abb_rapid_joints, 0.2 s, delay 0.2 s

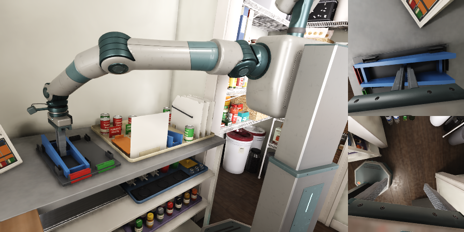R joints 21 109 -54 139 -102 56 -140, 278 -497 143, 0 0 -100, 0 -100 0, 128. L joints 45 90 -81 60 -70 60 -101, 327 858 37, 0 -1 -100, 92 40 0, 9. Torso joints 765. Base. Camera -527 752 467, 87 -40 -29, -39 -92 10
T_ROB_R: MoveAbsJ [21.2,109.2,-53.7,139.1,-102.0,56.2,-139.5], vmax, fine, tool0;
T_ROB_R: g_MoveTo 128.0;
T_ROB_L: MoveAbsJ [45.2,89.6,-80.8,60.5,-70.0,59.7,-101.3], vmax, fine, tool0;
T_ROB_L: g_MoveTo 9.5;
Set_torso [764.6];
Set_base [0.0,0.0,0.0];

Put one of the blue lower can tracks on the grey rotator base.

T_ROB_L: MoveAbsJ [45.0,89.4,-80.9,61.1,-71.3,59.0,-100.0], vmax, fine, tool0;
T_ROB_L: g_MoveTo 0.0;
Set_base [0.0,-0.1,0.0];
